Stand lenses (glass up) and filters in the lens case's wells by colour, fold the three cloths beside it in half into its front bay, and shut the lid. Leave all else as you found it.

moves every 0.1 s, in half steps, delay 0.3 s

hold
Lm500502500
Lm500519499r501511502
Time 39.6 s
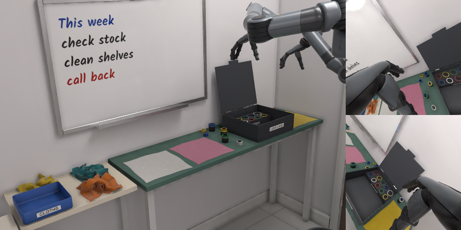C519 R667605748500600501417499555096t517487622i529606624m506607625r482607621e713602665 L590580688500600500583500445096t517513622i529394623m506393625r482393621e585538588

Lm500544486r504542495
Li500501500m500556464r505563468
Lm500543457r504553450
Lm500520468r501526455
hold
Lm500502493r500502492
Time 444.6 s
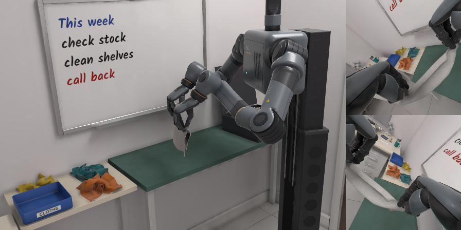C519 R508634635500600500404500472000t513549619i523541621m506556629r487548621e576609720 L515634589500600499600500505000t516462623i524451624m506449625r487452621e586608514

B435500500
L502498500 B438500500
B444500500
B452500500
B461500500
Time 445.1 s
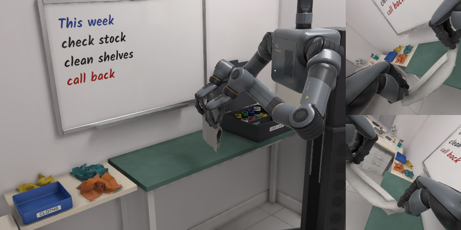C519 R542633641499600500404499472000t513549619i523541621m506556629r487548621e610609726 L549634594500600499600500505000t516462623i524451624m506449625r487452621e619608519

B472500500
B484500500
B495500499
L494504500500500498500 B500500493
B501500483
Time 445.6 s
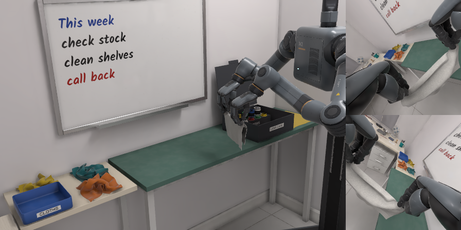C519 R564633644499600500404499472000t513549619i523541621m506556629r487548621e628609729 L571634598500600499600501505000t516462623i524451624m506449625r487452621e638608522

L498500500 B501500472
L504496502 B500500463
R504498504500502500500 L504498504 B500500456
B500500448
B500500442
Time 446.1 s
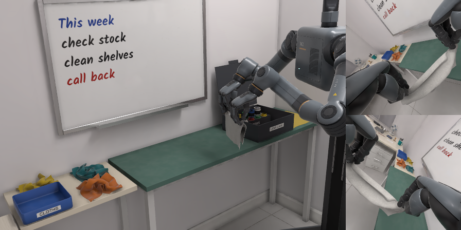C519 R565634652500600500402500479000t513549619i523541621m506556629r487548621e635609732 L569634606500600499600500497000t516462623i524451624m506449625r487452621e630608525

L498500500 B500500435
B500500430
R504498502t509524487 L502498502 B500500425
B500500422
L500500500500502500500 B500500419
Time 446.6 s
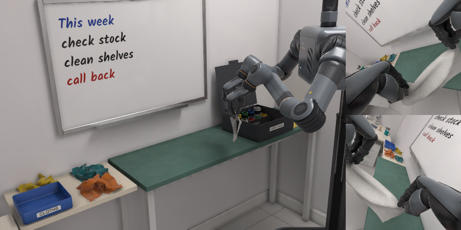C519 R572634674500600500400500499000t512549619i523541621m506556629r487548621e660609739 L567634628500600499598500478000t515462623i524451624m506449625r487452621e609609539

L500500500 B500500417
B500500416
B500500417
B500500419
B500500422
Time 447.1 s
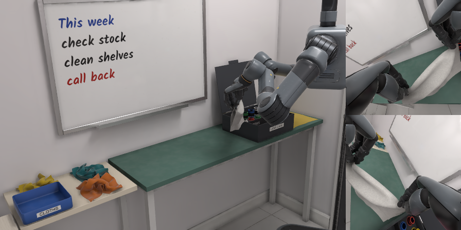C519 R593633706500600500405500532000t512549619i523541621m506556629r487548621e694609739 L573634664500600499585500447000t515462623i524451624m506449625r487452621e586608563

B500500426
B500500431
B500500437
B500500444
B500500451
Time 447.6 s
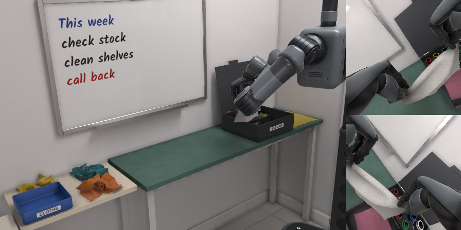C519 R617633725500600500417500555000t512550619i523541621m506556629r487548621e725609730 L586634690500600499568500427000t515462623i524451624m506449625r487452621e571608592

L498500498 B500500459
R498500498 B500500468
B500500477
R498500500 L498500498 B500500486
R496500500 L498500498500498500500
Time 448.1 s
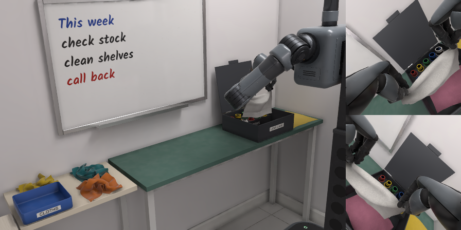C519 R636633735500600500429500570000t512550619i523540621m506557629r487548621e743609720 L600634706500600499553500415000t515462623i524452624m506449625r487452621e567608611

Le496494500
hold
hold
hold
hold
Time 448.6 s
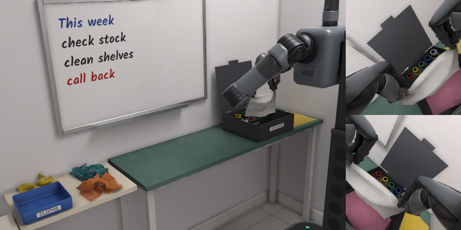C519 R640633736500600500431500573000t512550619i523540621m506557629r487548621e744609718 L602634708499600499551500414000t515462623i524452624m506449625r487452621e566608614

hold
R504502500498500500500 L504502500500502500500
R508504500 L510506500
R516506501 L516508503
R522510503 L520510503
R526514503 L526514503
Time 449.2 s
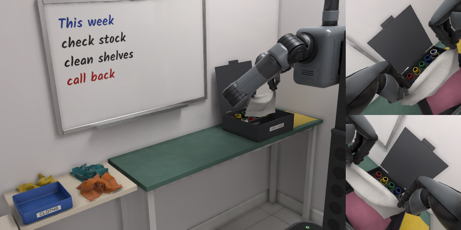C519 R640634736500600499431500572000t512550619i523539621m506557629r487548621e745609718 L603634708500600499550500413000t515462623i524452624m506449625r487452621e567608614

R530516503 L530516503
R532518501 L532518501500502500500
R530520499 L530520499
R522524495 L522524493
R516528489 L516528489
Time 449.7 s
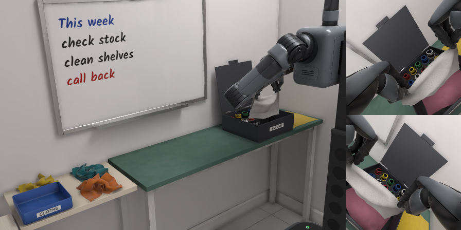C519 R646637737500600499431501572000t512550619i523539621m506557629r487548621e754606713 L609638709500600499550500413000t515462623i524452624m506449625r487452621e570611617

R513530484 L512530486
R513530484 L511530484
R513530484 L511530484
R513530484 L513530484e503502486
R511530484 L511530486e500502488
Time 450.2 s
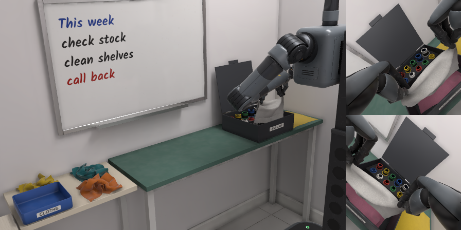C519 R652644734500600499431501572000t512550619i523539621m506557629r487548621e759605708 L615645707499600499549500413000t515462623i524452624m506449625r487452621e572614615

R509530486 L509532486
R506532490 L506534490
R504534494 L504534494
R502536496 L502534498
R500536500 L500534500
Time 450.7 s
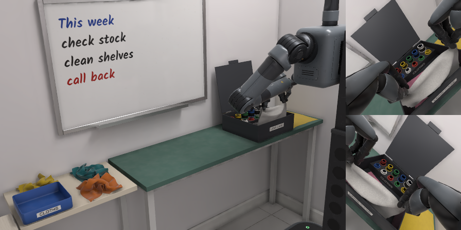C519 R655653730500600499431501572000t512550619i523539620m506557629r487548621e762606703 L617654703499600499549500413000t515462623i524452624m506449625r487452621e573615611

R496534506 L496534504502500500500
R492530512502500502500 L492530512
R487526516504500502500e488508506 L487526518502500502500e498498508
R485524519504500502500 L483524521504500502500e498496510
R483522523504500502500 L483522521504500504500e500498508
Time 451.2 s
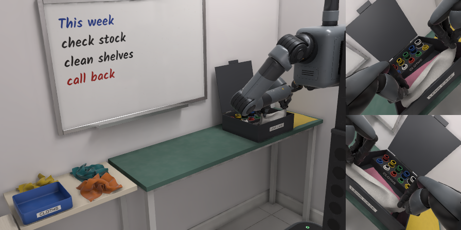C519 R654663731500600500431500572000t512550619i523539620m506557629r487548621e761608700 L617664703499600500549501413000t515462623i524452624m506449625r487452621e575616609

R483522521504500504500 L483522521506500504500e502502508
R483522519506500504500 L485522521506500504500e502502506
R485522519506500504500 L485522519506500504500e502502506
R485522519508500506500 L485522519508500504500
R485524519508500506500 L485524519508500504500
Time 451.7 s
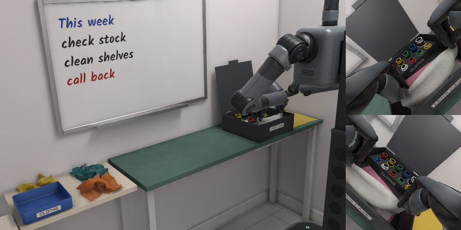C519 R650669736497600503431496572000t512550619i523539620m506557629r487548621e756612702 L613669709496600504549505413000t515462623i524452624m506449625r487452621e575616612

R485524517508500506500 L485524519508500506500
R487524516508500506500 L485524517508500506500
R492516510 L492514510
hold
L500500500
